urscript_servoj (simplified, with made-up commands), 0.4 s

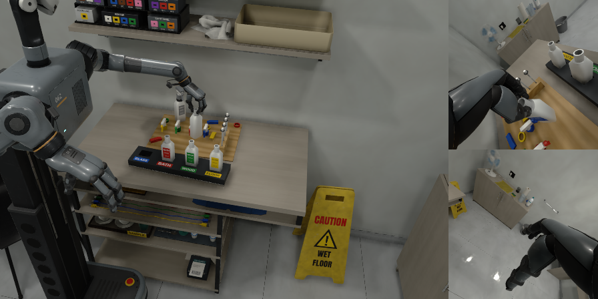R joints -32 78 67 135 92 -89 28, 390 -409 1435, 0 0 -100, 100 0 0, 96, tips 17 -13 122, 29 106 123, 6 107 125, -18 107 121. L joints -26 60 17 92 83 -48 -34, 395 607 1041, 1 1 -100, -98 18 0, 15, tips 17 -29 123, 25 -60 125, 6 -62 124, -14 -42 57. Torso joints 904. Base. Camera 758 -987 2051, -11 79 -61, 99 16 4
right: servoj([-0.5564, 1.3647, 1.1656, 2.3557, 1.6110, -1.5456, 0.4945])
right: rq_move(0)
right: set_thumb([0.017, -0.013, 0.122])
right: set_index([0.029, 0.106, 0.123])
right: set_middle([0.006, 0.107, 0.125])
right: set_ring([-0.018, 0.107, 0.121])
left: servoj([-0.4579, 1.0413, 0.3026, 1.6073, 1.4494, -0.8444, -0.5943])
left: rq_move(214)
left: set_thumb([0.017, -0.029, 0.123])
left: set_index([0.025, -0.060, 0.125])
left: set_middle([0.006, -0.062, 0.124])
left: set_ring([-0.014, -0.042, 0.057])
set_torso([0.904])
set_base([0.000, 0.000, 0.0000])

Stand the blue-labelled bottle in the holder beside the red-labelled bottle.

right: servoj([-0.5566, 1.3624, 1.1667, 2.3564, 1.6112, -1.5462, 0.4934])
left: servoj([-0.5881, 0.9894, 0.3374, 1.7776, 1.1083, -0.7507, -0.0700])
left: rq_move(254)
left: set_thumb([0.019, -0.048, 0.117])
left: set_index([0.024, -0.051, 0.122])
left: set_middle([0.006, -0.052, 0.120])
left: set_ring([-0.013, -0.043, 0.056])
set_base([0.000, 0.000, -0.0001])
